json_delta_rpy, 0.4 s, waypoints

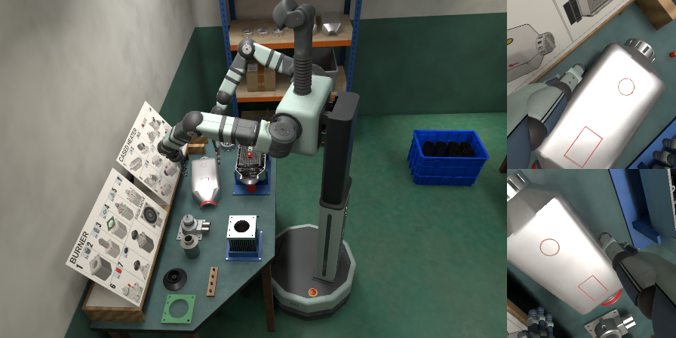R 505 56 963, 65 57 -50, -59 -4 -81, 25, tips 47 87 63, 23 120 81, 3 129 86, -15 122 82. L 515 118 945, -66 -57 -50, -59 -2 81, 25, tips 47 -87 63, 22 -121 81, 4 -129 86, -15 -122 82. Base. Camera -275 1161 2060, 32 -66 -68, -93 -37 -7

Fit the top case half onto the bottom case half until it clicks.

{"right": {"position": {"x": 0.5, "y": 1.7, "z": -19.6}, "rotation": {"roll": 0.7, "pitch": 0.4, "yaw": -1.0}, "thumb": {"thumb_x": -0.3, "thumb_y": -0.2, "thumb_z": 0.2}, "index": {"index_x": 0.3, "index_y": -0.3, "index_z": 0.0}, "middle": {"middle_x": 0.1, "middle_y": -0.4, "middle_z": -0.1}, "ring": {"ring_x": -0.1, "ring_y": -0.5, "ring_z": 0.2}}, "left": {"position": {"x": 0.4, "y": -0.1, "z": -0.3}, "thumb": {"thumb_x": -0.2, "thumb_y": 0.0, "thumb_z": 0.0}, "index": {"index_x": 0.2, "index_y": 0.4, "index_z": 0.5}, "middle": {"middle_x": 0.2, "middle_y": 0.4, "middle_z": 0.3}, "ring": {"ring_x": 0.1, "ring_y": 0.1, "ring_z": 0.6}}, "base": {"forward": 0.0, "left": 0.1, "turn_left": 0.0}}
